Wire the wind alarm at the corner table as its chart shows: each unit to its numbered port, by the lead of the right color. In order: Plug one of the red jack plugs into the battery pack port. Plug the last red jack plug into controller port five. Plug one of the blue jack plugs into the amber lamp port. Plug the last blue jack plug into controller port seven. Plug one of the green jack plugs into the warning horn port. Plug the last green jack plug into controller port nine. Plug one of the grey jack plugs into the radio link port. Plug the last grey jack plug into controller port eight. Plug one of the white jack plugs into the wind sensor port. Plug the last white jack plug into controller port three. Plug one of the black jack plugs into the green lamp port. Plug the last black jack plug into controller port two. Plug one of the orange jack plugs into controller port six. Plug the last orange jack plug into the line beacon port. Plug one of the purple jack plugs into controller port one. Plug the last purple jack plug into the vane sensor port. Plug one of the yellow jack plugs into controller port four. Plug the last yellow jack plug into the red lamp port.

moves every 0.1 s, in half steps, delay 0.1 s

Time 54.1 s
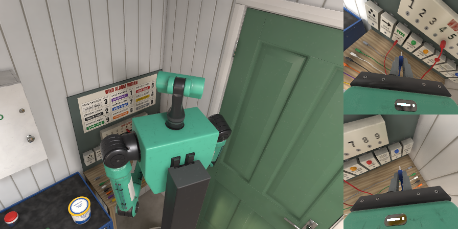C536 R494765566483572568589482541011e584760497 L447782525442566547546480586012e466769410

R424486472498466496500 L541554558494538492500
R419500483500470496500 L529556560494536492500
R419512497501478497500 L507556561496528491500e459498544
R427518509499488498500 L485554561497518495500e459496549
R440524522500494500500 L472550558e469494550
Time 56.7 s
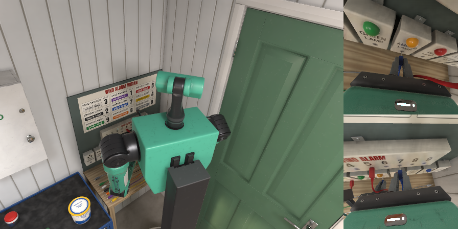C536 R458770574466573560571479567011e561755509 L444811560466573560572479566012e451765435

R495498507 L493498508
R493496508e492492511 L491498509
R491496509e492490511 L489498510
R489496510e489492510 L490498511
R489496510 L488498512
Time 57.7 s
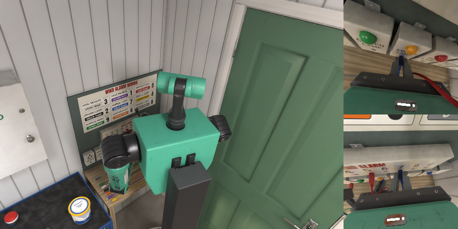C536 R455771577467574559571479567011e557752511 L442811563467574559572480567012e450764439

hold
hold
R489498510 L486498513
R495498504 L493498508
R499498498 L498498501
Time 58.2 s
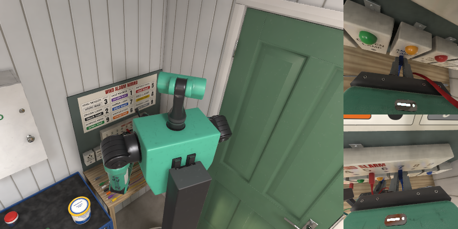C536 R455771577467574559572479567011e557752511 L442811563467574559572480567012e450764439

R504498494 L503498496
R504498494501500502500
R504496494
L501498497
hold
R503496496 B500500500
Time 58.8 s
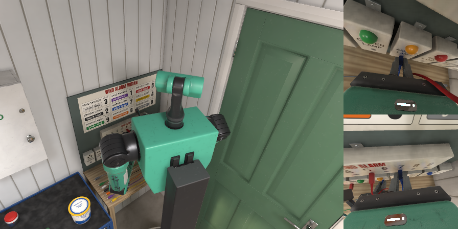C536 R455771577466573559572479567011e559753511 L442811563466573560572479566012e451765438

hold
hold
hold
R503496496500500500510 L501498497500500500510
hold
hold
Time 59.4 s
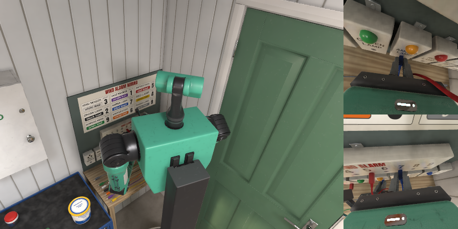C536 R455771577466573559571479567018e559753511 L442811563466573560572479566012e451765438

L501498497
L501498497
R505492491 L505490491
R508482480 L509480482
R515470471 L516468473
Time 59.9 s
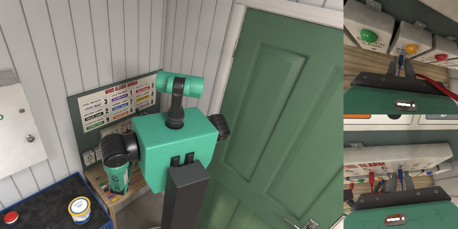C536 R456770576466573559571479567021e559753510 L442810562466573560572479566022e451765437

R519462466 L520458464
R528456462 L524448457
R536454459 L528444451
R549464459500504500500 L527440449501494502500
R563480465500510500500 L523440447502488504500e524506471
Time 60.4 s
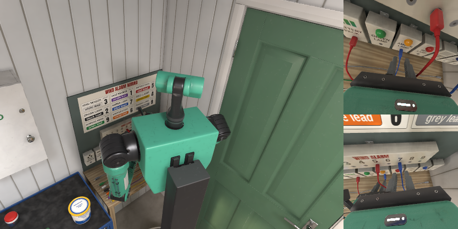C536 R462760568466573559572479567021e564755509 L448799552466573560572479566022e453767428

R574494474501518502500 L516442441503480505500e532504469
R579502480502528504500 L506446433503470507500e542502467
R580508486500534504500 L491456425506464508500e544502461
R579514493500536504500 L479466419506462508500e537502458
R574524511502538504500 L467474418505462506500e531500458
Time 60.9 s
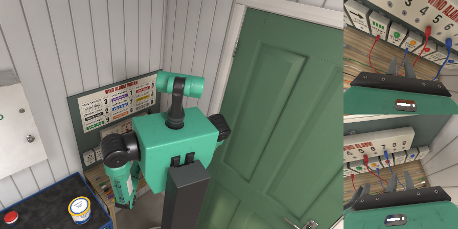C536 R481759561475572565583482552021e575759500 L451785536451569553558480579022e462768418

R568534527502538504500 L458478421506460504500e526498461
R562538537502538504500 L448486425506460504500e519498466
R557540539500536504500 L442494430504460503500e516498473
R553542541501536506500 L436498431503460501500e512498479
R551544542503538505500 L434498432502462499500
